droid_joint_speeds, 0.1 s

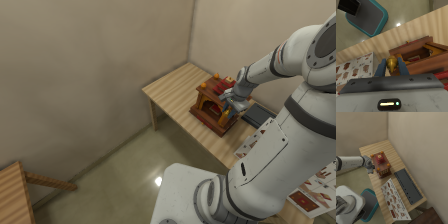R joints 3 11 127 0 42 47, 449 -18 281, 0 0 -100, 76 65 0, 32. Torso joints 537. Base. Camera -5 169 819, 57 15 -81, 26 -97 0

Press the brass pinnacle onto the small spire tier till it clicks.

[-0.04, -0.02, -0.70, 0.00, 0.73, 0.04, 1.00, 0.000, 0.000, 0.000, 0.00]
